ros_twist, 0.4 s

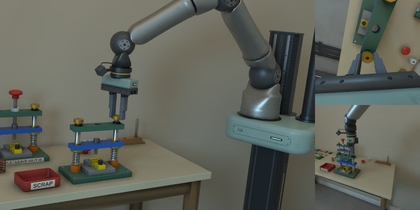R 568 -250 988, 0 0 -100, 4 -100 0, 29. Base. Camera 1639 655 1304, -80 -56 -19, -59 80 9

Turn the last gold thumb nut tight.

twist: {linear: {x: 0.000, y: 0.001, z: 0.002}, angular: {x: 0.00, y: 0.00, z: 0.37}}
gripper: {position: 0.044}
cmd_vel: {linear: {x: 0.000, y: 0.000}, angular: {z: 0.000}}
